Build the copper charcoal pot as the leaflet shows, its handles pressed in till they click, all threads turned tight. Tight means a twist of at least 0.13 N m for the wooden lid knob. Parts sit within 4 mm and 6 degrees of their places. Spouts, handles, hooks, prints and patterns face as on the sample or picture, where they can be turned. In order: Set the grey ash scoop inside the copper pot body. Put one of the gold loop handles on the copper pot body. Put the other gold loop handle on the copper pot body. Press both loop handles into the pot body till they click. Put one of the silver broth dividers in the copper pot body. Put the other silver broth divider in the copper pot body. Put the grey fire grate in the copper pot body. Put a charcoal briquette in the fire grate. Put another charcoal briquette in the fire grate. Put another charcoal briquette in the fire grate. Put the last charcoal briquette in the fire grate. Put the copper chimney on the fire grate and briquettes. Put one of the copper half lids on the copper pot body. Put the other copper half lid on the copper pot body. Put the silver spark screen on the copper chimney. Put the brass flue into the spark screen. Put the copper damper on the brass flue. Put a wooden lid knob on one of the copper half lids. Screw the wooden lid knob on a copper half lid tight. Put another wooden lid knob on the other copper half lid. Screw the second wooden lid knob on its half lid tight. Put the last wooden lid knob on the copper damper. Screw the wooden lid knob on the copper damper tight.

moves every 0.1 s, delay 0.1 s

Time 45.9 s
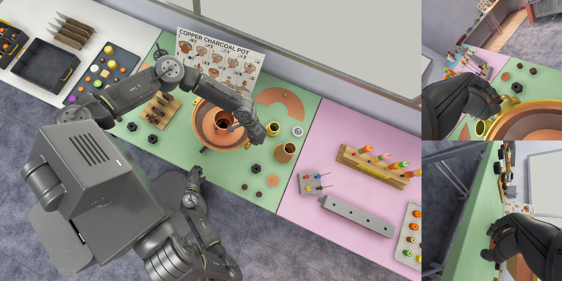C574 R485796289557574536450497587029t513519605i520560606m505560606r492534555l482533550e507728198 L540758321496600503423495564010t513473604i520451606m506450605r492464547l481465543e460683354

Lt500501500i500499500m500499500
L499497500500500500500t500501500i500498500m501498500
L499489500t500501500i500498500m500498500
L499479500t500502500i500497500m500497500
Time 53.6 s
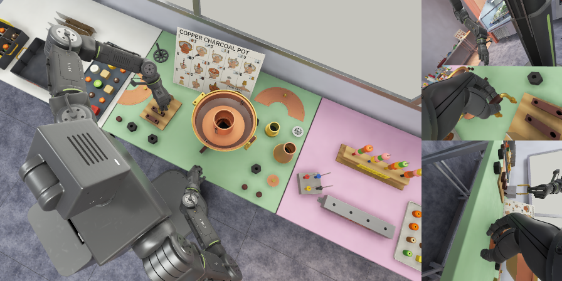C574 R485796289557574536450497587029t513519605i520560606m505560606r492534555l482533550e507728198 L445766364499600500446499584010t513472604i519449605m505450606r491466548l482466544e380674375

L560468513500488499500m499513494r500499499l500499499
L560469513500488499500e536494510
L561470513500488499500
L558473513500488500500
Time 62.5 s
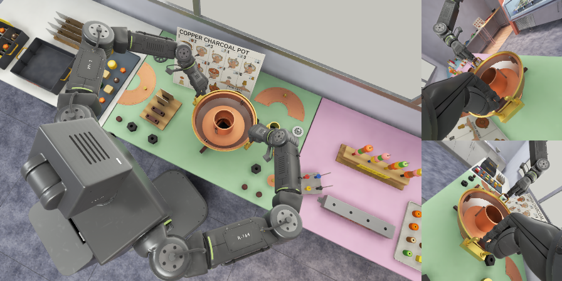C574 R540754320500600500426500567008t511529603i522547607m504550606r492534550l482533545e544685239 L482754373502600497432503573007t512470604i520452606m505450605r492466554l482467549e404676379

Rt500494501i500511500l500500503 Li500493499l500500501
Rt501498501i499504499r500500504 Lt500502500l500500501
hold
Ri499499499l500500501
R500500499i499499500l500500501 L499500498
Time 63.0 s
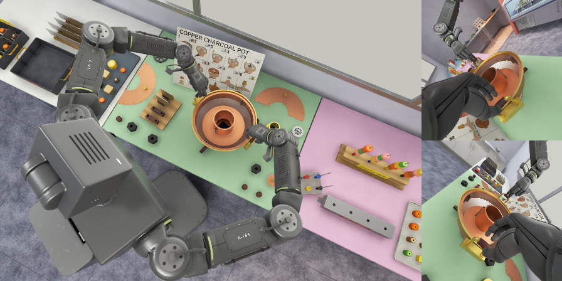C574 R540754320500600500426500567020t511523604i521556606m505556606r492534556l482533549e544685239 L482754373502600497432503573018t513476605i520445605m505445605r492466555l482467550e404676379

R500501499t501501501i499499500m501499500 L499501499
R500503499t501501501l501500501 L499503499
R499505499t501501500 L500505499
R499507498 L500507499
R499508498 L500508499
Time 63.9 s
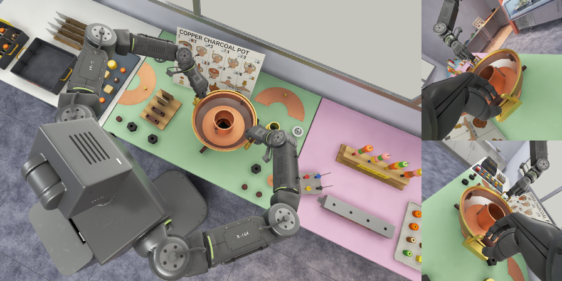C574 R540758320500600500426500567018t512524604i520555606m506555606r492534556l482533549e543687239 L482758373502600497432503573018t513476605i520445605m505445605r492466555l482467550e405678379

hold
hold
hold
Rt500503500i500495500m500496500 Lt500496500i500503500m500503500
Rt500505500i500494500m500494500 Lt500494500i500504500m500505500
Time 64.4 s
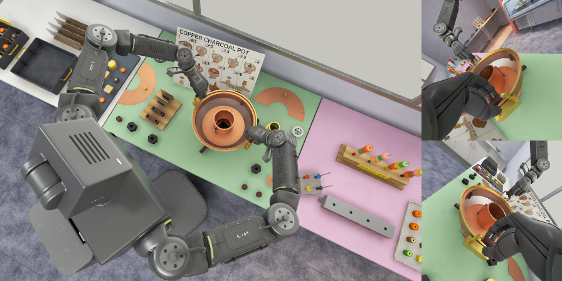C574 R540758320500600500426500567018t512524604i520555606m506555606r492534556l482533549e542687240 L482758373502600497432503573018t513476605i520445605m505445605r492466555l482467550e405678378

Ri500493500m500494500 Lt500494500i500504500m500505500
Rt500505500i499499499m500499499 Lt500499500m500505500
Rt501504498i499496498m500497498r500500499 Lt500496498i499501499m500501499
Rt501505498r500500497l500500499 Lt500494498i499502499m500502498r500500499l500500498
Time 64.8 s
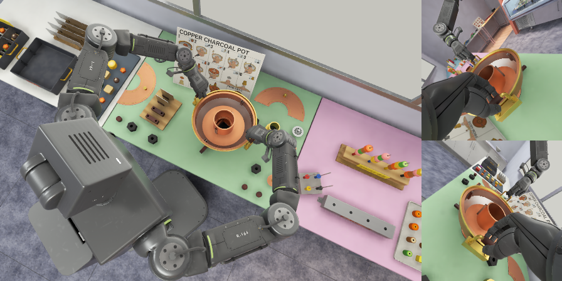C574 R540758321500600500426500567013t512527605i520552606m506552606r492534556l482533549e542687240 L482758373502600497432503573013t513473605i520447606m505449606r492466555l482467550e405678378

Ri499495499l500500498 Lr500500498
Li500503500
R500499498t500504499r500500498l500500498 Lr500500498l500500498
Lr499500498
hold
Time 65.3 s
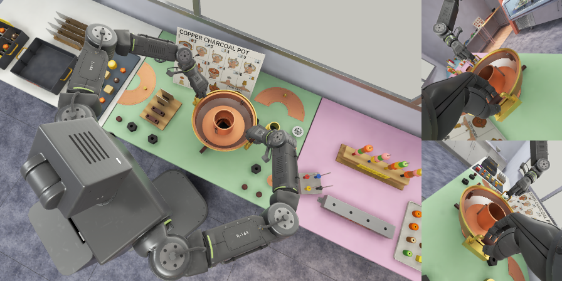C574 R540758321500600500426500567012t513527604i520551606m506552606r492534552l482533547e542687240 L482758374502600497432503573012t512472605i520447606m505449605r492466553l482467548e405678378

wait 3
R500498498 L499498498
R500497498 L499497498
R500496498 L500496498e503496501
R500495498 L500495498
R500494498 L500494498
hold
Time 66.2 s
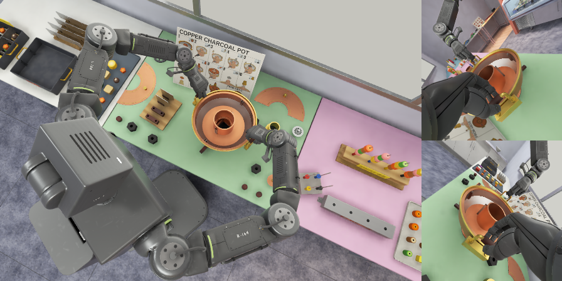C574 R540758321500600500426500567012t513527604i520552606m506552606r492534552l482533547e543687239 L482758374502600497432503573012t512473605i520447606m505449605r491466552l482467547e405677379

hold
Rm499496499r500501499
hold
hold
R500503498e499499504 L500502498
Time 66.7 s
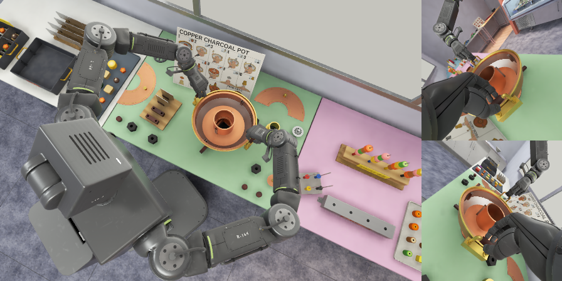C574 R540757321500600500426500567010t513529604i520551606m505551606r492535551l482533547e543687239 L482757373502600497432503573011t512472605i520448606m505449605r491466552l482467547e405677379

R500505498t499502500 L500504498
R500505498i500496499 L500504498
Rm500498499
Rt500503499 L500503499t502494499i499503499m500501501l501499499
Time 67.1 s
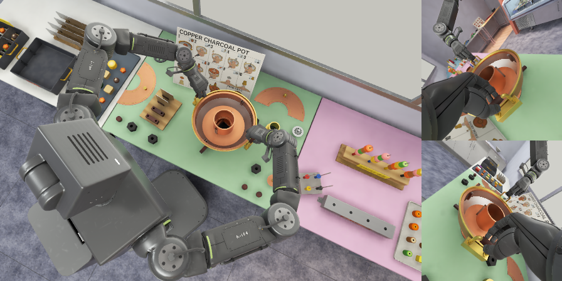C574 R540757321500600500426500567010t512528604i520550606m505550605r492535551l482533547e543686240 L482758373502600497432503573011t512472605i520448606m505449604r491466552l482467547e405677379

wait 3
Rt500509498i499494498m500496499 Lt502489496i499505498m500505498
Rt501512496i499493497m500494498l500501499 Lt502481493i499509497m499508496r500499499
Rt501513496i498492497r500500499 Lt503477490i499511496m499511495r500499498l500500498
Rm499493497
R500501498t501514495i498491497r500500498l500500499 L500499499i498511496m500510496r500499498
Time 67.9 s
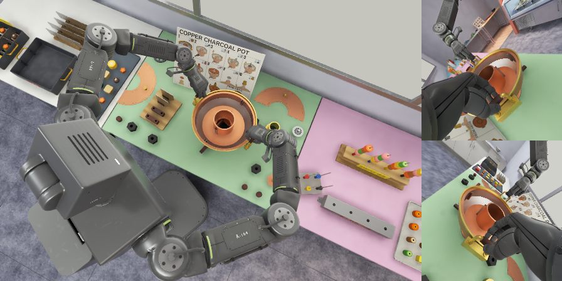C574 R540757321500600500426500567009t512529604i520550605m505550605r492535550l482534546e543686240 L482758373502600497432503573010t513471604i520448605m505450605r491465550l482466545e405677379

R500500498t501515495i498490497m499492497 L500498499r500499498l500499498
R500498498t501516494r500501499l500500499 L500496498
R500497498t501517494i498489496m500491497r500501499 L500495498
hold
hold
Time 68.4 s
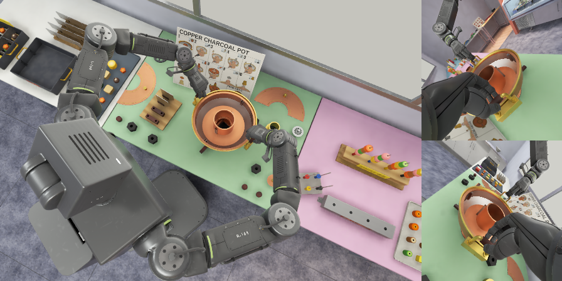C574 R540757321500600500426500567008t512529604i520550606m505550605r492535549l482534545e543686240 L482758373502600497432503573010t513471604i520448605m506449606r491464548l482465543e405677379

Rt500508497i499493498m500495498
Rt499501499i500498499m500497498r500500501 L500496498
Rt501500500r500499502l501500501
Lt502479492m499511495r500500499
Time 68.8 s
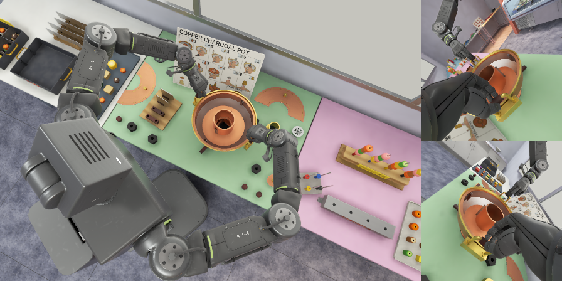C574 R540756321500600500426500567003t512533603i520547605m505549605r492536549l482534544e543686239 L482757374502600497432503573010t513471604i520448605m506449606r491464548l482465543e405677379

Rt501500500m500499499
Rt500497501i500502501m500502500r500500502l500500501 L500501498t501482493i499509497m499509495
R500503498t500493502i500506501m500505501l500500503 Lt500491497i500504499m500506497
R500504498t500491502i500507501m500506501l500499504 L500505498t499498500i500501500m500504498r500500501l501501501
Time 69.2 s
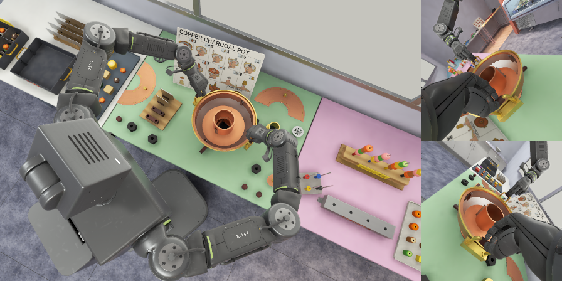C574 R540756321500600500426500567005t513531603i520549605m505550605r492535551l482534546e543686240 L482756374502600497432503573003t513467603i519452604m505451605r491464547l482465543e405676379

R500505499t500492501i500506500r500500502l500498503 Lt499499500i500499500m500503498r500501503l501501502
R500505499t500496500m500502500l500499502 Lt499497499l501501503
R499504499t500499500i500501500 Lm500502499r500501503
Rr500500502 L499505499l500500502
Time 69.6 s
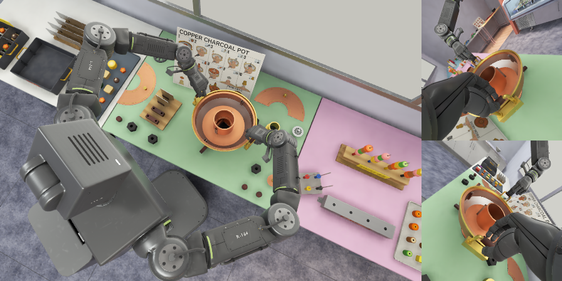C574 R540758320500600500426500567020t513523604i520555605m505555605r492535553l482533550e543687240 L482756373502600497432503573005t513468604i519451604m505451604r492465550l482466545e405677379

R500501499
hold
Rr500499501
hold
Rt500503500i500497500m500497500
Rt500505500i500494500m500495500
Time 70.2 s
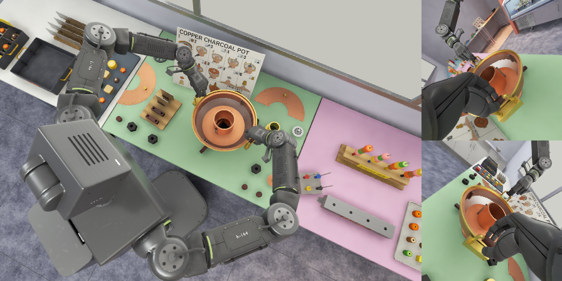C574 R540758320500600500426500567019t513523605i520555605m505555605r492534555l482533550e543687240 L482756374502600497432503573005t513468604i520451604m505451605r492465551l482466546e405677379

Rt500505500m500495500 Lt498497499
Rt500505500i500498500m500499500
Rt500504499i499497499m500497499
Rt501512496i499493498m500493497r500500498l500500499
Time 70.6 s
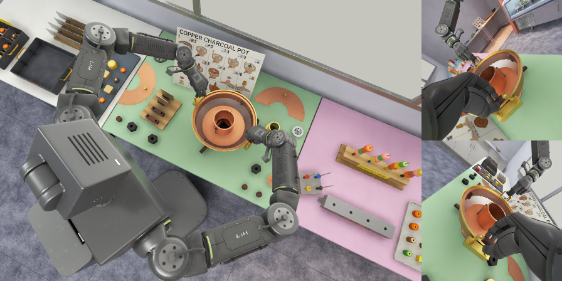C574 R540758320500600500426500567013t513527605i520552606m505553606r492534556l482533550e543687240 L482756374502600497432503573005t513468603i520451604m505451605r492465551l482466546e405677379

Rt502518493i498489496m499489495l501500498
Rt502520492i498488496m499489495r500500497
Rt502520492i498487496m499488495l501500498
Rr500500498l500500498
Rr500500498l500500498
Ri498488495r500500498l500500498
hold
R500499499r500500498l500501498 L499504497
R500498498500499500500 L497504496
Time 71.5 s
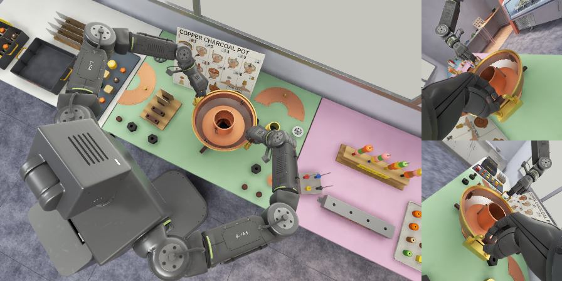C574 R540758320500600500426500567010t513529604i520551606m505551606r492534550l482533545e543687240 L482756374502600497432503573005t513468603i520451604m505451605r492465551l482466546e405677379

R499498497 L495504494500499500500
R498498496500498500500r499501498l500501499 L492504491500498500500
R496498495500497500500 L489504488500497500500
R494498493500496500500 L487504485500497500500m500504498
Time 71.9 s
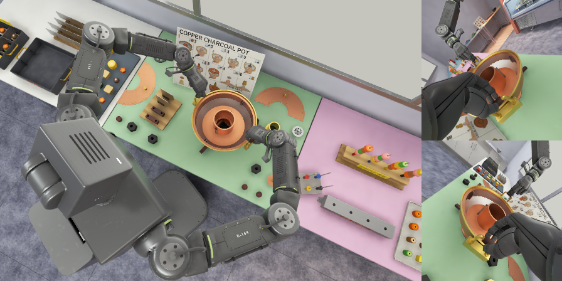C574 R540758320500600500425500566010t513529604i520551606m505551606r492534548l482534544e543687240 L481756373502600497431504572005t509469603i520451604m505451605r492465551l482466546e403676379

R493498492500495500500 L485504482499496501500t504497500
R492498491500495500500 L484503481499496501500
R492498492500495500500 L484502482500496501500t505494499
R492498493500495500500t501521491m500491495r500501499l500501499 L485501484500496500500t502495498i500501500m500501500
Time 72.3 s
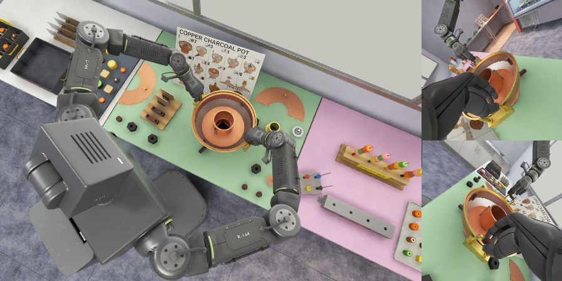C574 R538758318500600500421500562010t514528605i520551606m505550605r491534548l482535543e543687238 L476757367502600497428503569002t512466603i519451604m505454603r492465551l482466546e397675379

R493498494500496500500 L487500486500496500500t501495498i500502500m500500501
R494498495500497500500 L489499488500496500500t499503502i500498501m500498502r500501504l500501504
R495498496500497500500 L491499490t499503502i500501501m500502501e495496500
R496498496t498521492m500493497r500501500 L493499493500498500500t499502502i500502501m500503501e497497500
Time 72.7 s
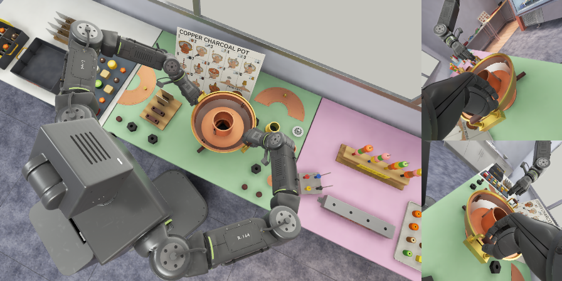C574 R536758317500600500419500559010t515528605i520551606m505549605r491535547l482536542e543687238 L473757363502600497425503566002t513466604i520451605m505453605r492466554l482467549e393674378

L496499495t500497500i500504500m500504500e500499500
Lt500497500i500505500m500504500e502501500
Li500505500
Lt500497499i500501499m500502499
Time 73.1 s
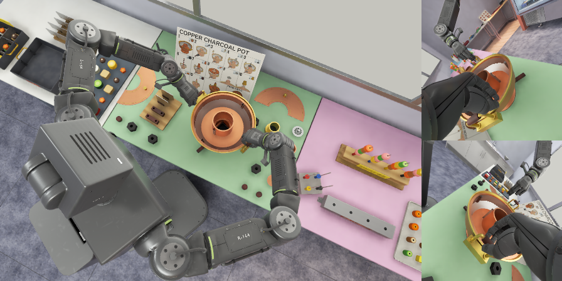C574 R536758316500600500419500558010t515528605i520551606m505549605r492536547l482536542e543687237 L472757362502600497424503565000t513465604i520455605m505457605r492466555l482467550e393674378

R499499498 Lt501488496i499505498m499506497r500500498l501500498
Rt497522491 Lt502480492i498508496m499510495
R499499498500500500500 Lt502479490i498509496m499510494r500500497
Lt502481491l501500498
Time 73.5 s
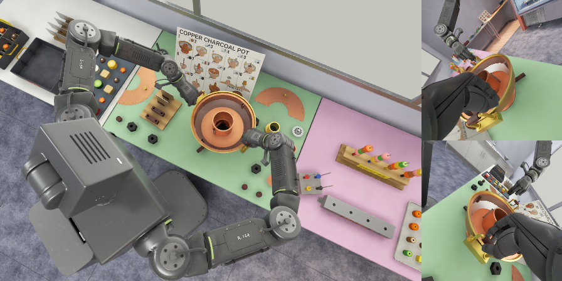C574 R536758316500600500419500558010t515528605i520551606m505549605r492536547l482536542e543687237 L472757362502600497424503565000t514461604i520457605m506459605r492466553l482467549e393674378

Lm498509495r500500498
Rt497520492i498488496 Lt502484492m500508496
Rt498510497i499494499m500497499 Lt501489493i498506497m500505497r500500499
R499498499500500500500t500499500i500501500m500501500 L499499498500501500500t499502498i500497500m499494500r500500501l500500501
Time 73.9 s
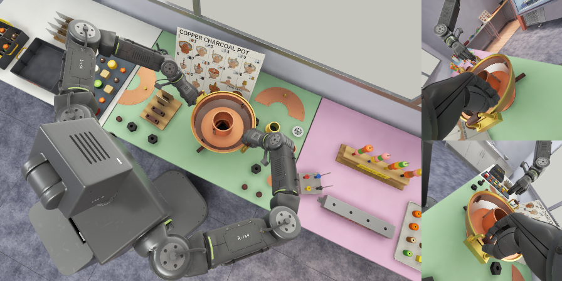C574 R536758316500600500419500558010t515528605i520551606m505549605r492536547l482536542e543687237 L472757362502600497424503565000t514460603i521456605m506460604r492467552l483467547e393674378

L499498498t498517501i501488501m499484502r500500502l500500502
R499498499t500499500i500501500m500501500 L499498499500500500500t499521502i502486501m500483502
R499492498t500499500i500502500m500502500 L499492499t499518502i500489501m500486502r500500502
R499484498t500497500i500503500m500503500 L499484499i499495500l500500501
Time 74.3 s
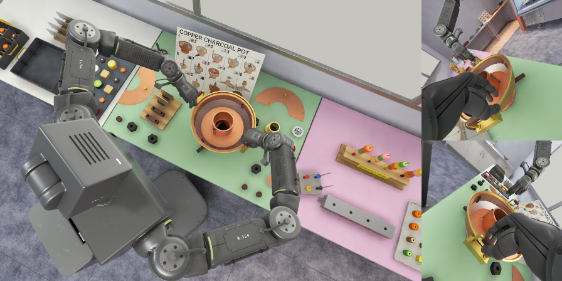C574 R536758316500600500419500558014t515525605i520553606m505551605r492536547l482536542e543687237 L472757362502600497424503565018t513475604i522444606m505445606r492467553l482467549e393674378

R501473496501503500500t499494499i500506499m500507499r500500501l500499501 L498475500500496500500t500503500r500500502l500500501
R503465492502508501500t498495500i500504500m500506500r500498505l501498503 L496469502500491500500
R511465479503517503500t498498500i500503500r500499504l500499504 L490475507500482499500t500499500i499500499m501501499
R520472463504526505500r500497504l501498504e508483442 L482490512500473499500
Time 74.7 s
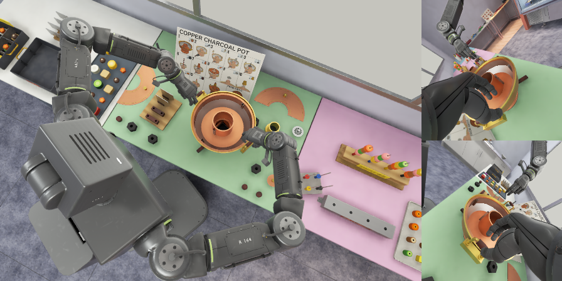C574 R537748314499600501423499564026t513520605i520558606m505558605r492535551l482534545e546682231 L471749363502600497419503559027t513481604i520442606m505441606r492467555l482467550e387670377

R525482454505528505500r500498503l500499504e504487435 L475505517501466498500
R524490456504525504500r500499503e500490443 L473515519501463499500
R516495468503516503500 L472518519501462498500
R509498483i500499500l500500501 L473520520500462498500
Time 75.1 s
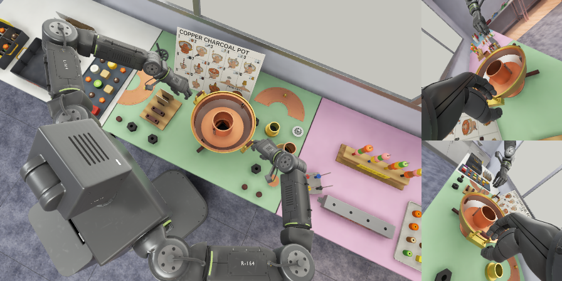C574 R544743302496600507443492582025t513521605i520559606m505558605r492533554l482533549e547678215 L463751369504600500404504528025t513479604i520442605m506442605r492467556l482467550e378669375

R503499494501503501500r500501501 L473521520500462498500
R501499499500501500500 L473522520500462499500
L473522519501461499500
Rr500500501l501500501 L474521519502461498500
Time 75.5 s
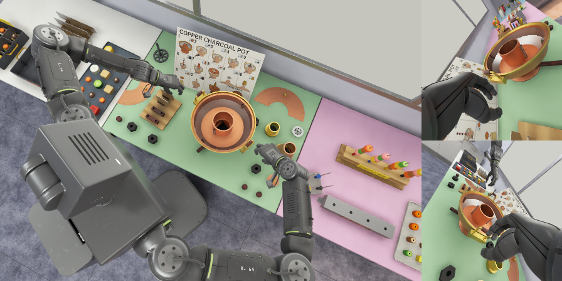C574 R545743300495600508447491585025t513521605i520558606m505558605r492534555l482533549e547678210 L454758375505600501401505485025t513479604i520442605m506442605r492467556l482467550e370671371

L475520519503461498500
L476521520503461498500
R499500499 L477523520503461499500
L478526519503461499500
